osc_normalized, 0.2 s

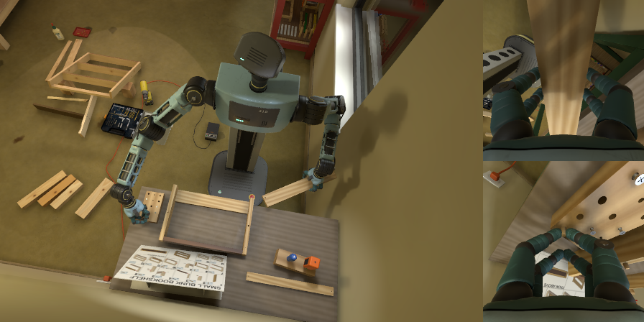R 520 -441 57, 27 26 -93, -71 70 -1, 3, tips 19 -9 131, 19 10 131, -19 6 130, -19 -6 130. L 197 371 70, -1 0 -100, 85 53 -1, 56, tips 19 36 131, 19 -37 131, -19 -37 131, -19 36 131. Base. Camera 753 -34 1441, -41 2 -91, -14 99 8

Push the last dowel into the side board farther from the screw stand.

[0.000, 0.000, 0.000, 0.000, 0.000, 0.000, 1.00, 0.000, 0.000, 0.000, 0.000, 0.000, 0.000, 0.000, 0.006, 0.006, 0.000, -0.006, 0.006, 0.000, 0.000, 0.000, 0.000, 0.000, 0.000, 0.26, 0.000, 0.000, 0.000, 0.000, 0.000, 0.000, 0.000, 0.000, 0.000, 0.000, 0.000, 0.000, 0.000, 0.000, 0.000]
